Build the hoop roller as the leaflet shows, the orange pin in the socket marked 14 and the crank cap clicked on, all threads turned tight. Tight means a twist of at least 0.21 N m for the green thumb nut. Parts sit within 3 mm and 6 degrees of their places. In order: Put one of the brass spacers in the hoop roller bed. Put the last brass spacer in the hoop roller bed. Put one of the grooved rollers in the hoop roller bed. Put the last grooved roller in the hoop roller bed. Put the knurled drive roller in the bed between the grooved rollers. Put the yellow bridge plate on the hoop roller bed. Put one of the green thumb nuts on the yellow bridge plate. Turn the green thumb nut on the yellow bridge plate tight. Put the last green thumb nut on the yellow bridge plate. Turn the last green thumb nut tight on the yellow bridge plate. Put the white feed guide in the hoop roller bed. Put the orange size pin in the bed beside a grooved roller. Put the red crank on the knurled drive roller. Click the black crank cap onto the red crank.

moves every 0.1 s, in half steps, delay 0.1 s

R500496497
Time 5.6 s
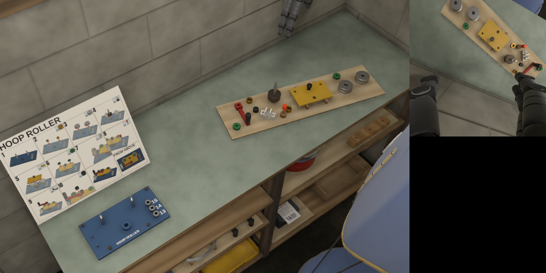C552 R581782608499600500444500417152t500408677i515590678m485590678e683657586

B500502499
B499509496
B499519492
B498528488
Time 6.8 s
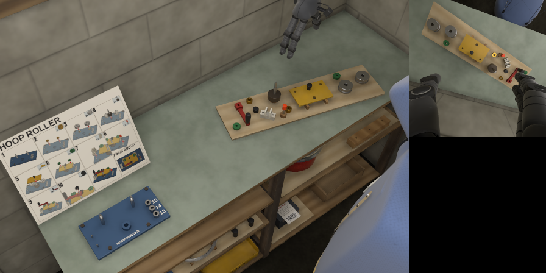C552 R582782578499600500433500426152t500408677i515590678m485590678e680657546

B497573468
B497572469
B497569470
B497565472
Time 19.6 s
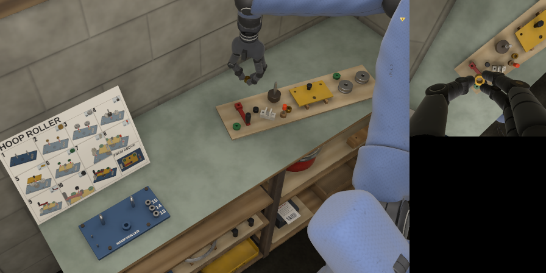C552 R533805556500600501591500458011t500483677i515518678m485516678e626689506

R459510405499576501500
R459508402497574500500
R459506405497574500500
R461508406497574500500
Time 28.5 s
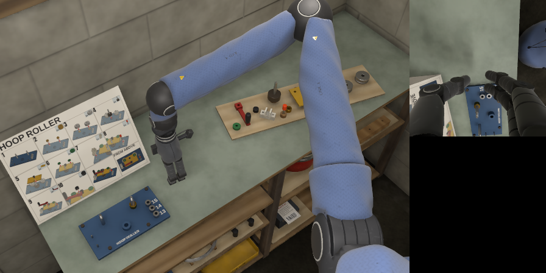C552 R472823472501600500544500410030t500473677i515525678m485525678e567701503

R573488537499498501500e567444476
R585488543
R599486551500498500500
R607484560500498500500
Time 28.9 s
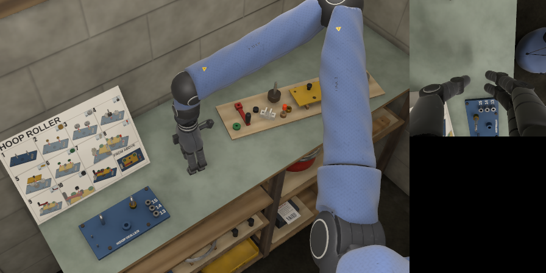C552 R488821480500600500545500410030t500473677i515525678m485525678e581686497

R610484566500498500500
R611484570500498500500
R609486573500496500500
R607486577
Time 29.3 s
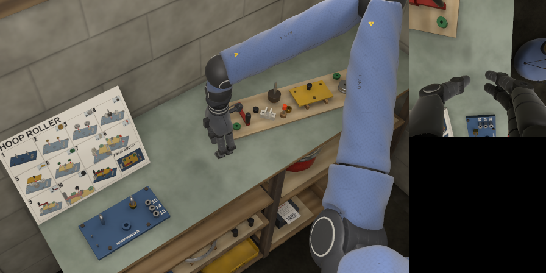C552 R510819495499600500546500411030t500473677i515525678m485525678e601673488

R606484578
R601484580501498499500
R600484584
R597486590503498500500
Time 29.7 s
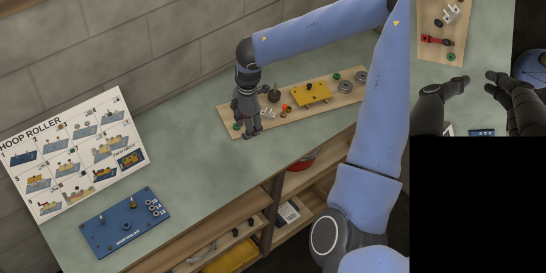C552 R532817512500600499548500412030t500473677i515525678m485525678e615666479

R594486589501498501500
R594486589501496499500
R592484589
R590484591501498499500
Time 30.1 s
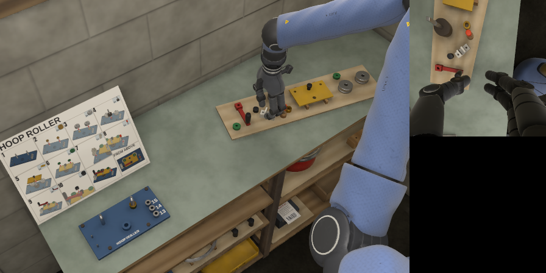C552 R552815531499600499550500413030t500473677i515525678m485525678e622662473

R589488592
R587496591503498500500
R577516578
R558548555503498500500
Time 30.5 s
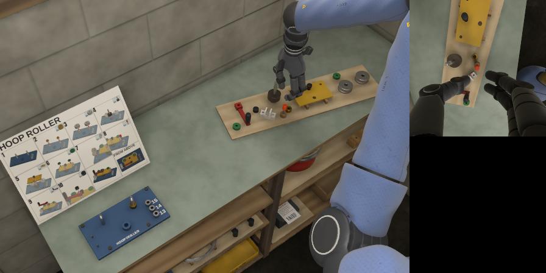C552 R570814550499600499551500414030t500473677i515525678m485525678e624662472

R534576531
R513588513e476552547
R501580501501500499500e474548542
R497560494
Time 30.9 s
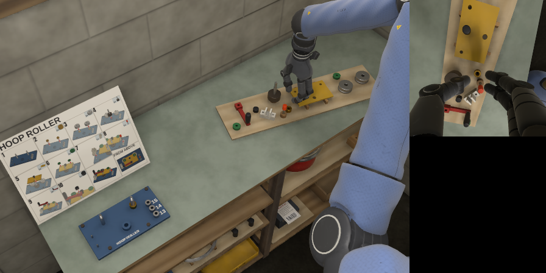C552 R577829557499600499552500414030t500473677i515525678m485525678e623670479

R497536494
R500514497
hold
hold
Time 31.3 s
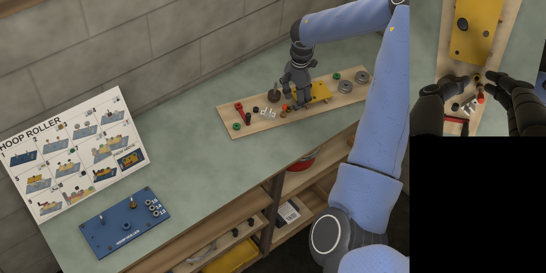C552 R577837557499600500552500414030t500473677i515525678m485525678e621675482

hold
hold
R497498497
R494498497
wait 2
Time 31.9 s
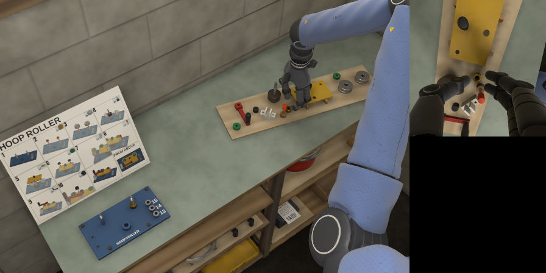C552 R576837557499600500552500414030t500473677i515525678m485525678e621675482

hold
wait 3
R499518499t500501500
R499540499500498500500
R499546499
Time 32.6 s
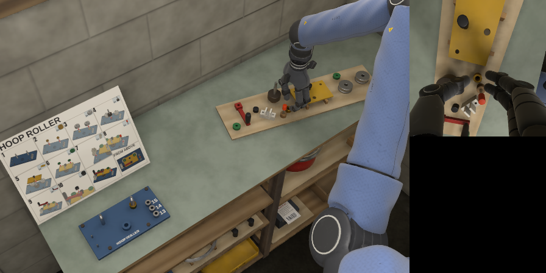C552 R576839557499600500552500414029t500473677i515525678m485525678e621676483

R500532500
R500514497
hold
hold
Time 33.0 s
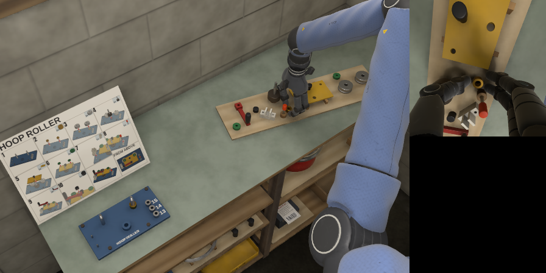C552 R575845557499600500552500415029t500474677i515525678m485525678e619680486

Rt500500499
Rt500505499i500495500m500496500
Rt500506500m500495500
Ri500495500m500495500
Rt500505500i500494500m500495500
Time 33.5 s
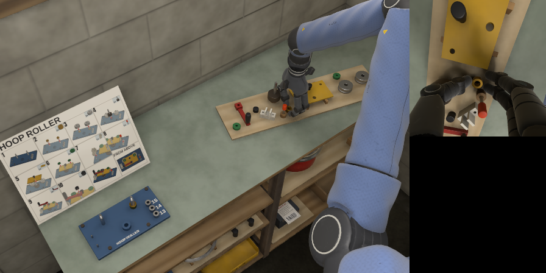C552 R576845556499600500552500415023t500477676i515524679m485522678e619680486

Rt500501500i500494500m500495500
Ri500494500m500499500
Ri500493499m500500499
Ri500493499
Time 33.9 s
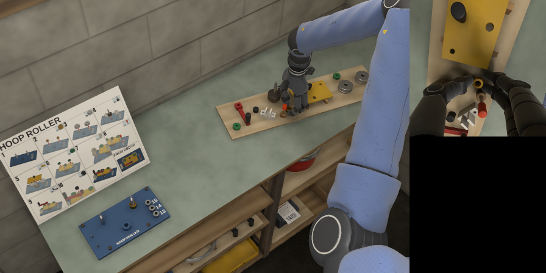C552 R576845556499600499552500415019t500479677i515520679m485520679e619680486

Ri500493499
Ri500494500
Ri500495500
Ri500495500
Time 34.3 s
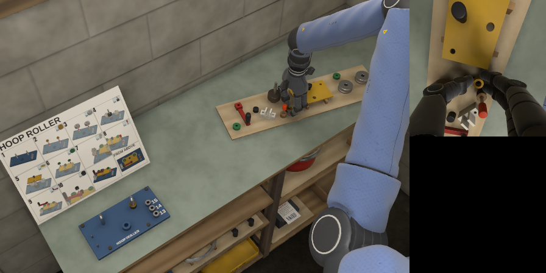C552 R576845557499600500552500415014t500480677i515512678m485521678e619680486

Rt500503499i500499499m500498499
Rt500507498i500498499m500495499
Rt500510496i500495497m500493498
Rm500492498
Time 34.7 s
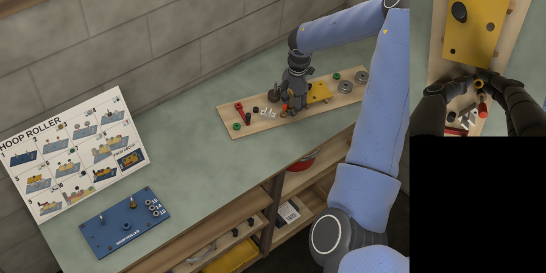C552 R575845557499600500552500415012t500480676i515509678m485521678e619680486

R499494499t500508497i500495498m500491497
R499476499i500499499
R499452499t500506498i500501501
R496412493t500504499i500503502m500492498
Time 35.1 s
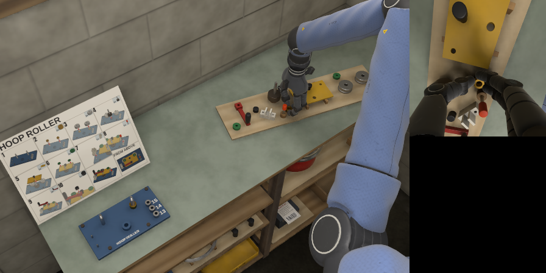C552 R575844557499600500552500415007t500483675i515504675m485521678e619679486

R485388484e506448466
R453396464t500505498i500501500e499454470
R421428443t500507498i500499499m500491497e487470484
R398466426i500498499e476488501
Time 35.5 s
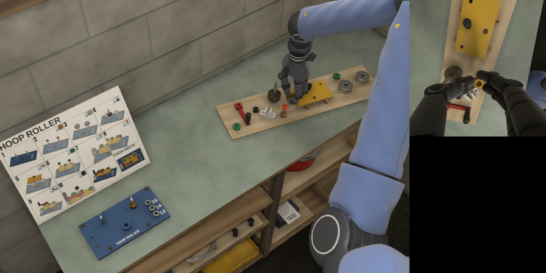C552 R572825553499600500552501415009t500482676i515506677m485521678e621668477

R390488420t500508497m500490496e472502514
R389498419i500498499m500489496e467512521
R390500418t500507498i500499500m500490497
R390498418t500505498i500501501
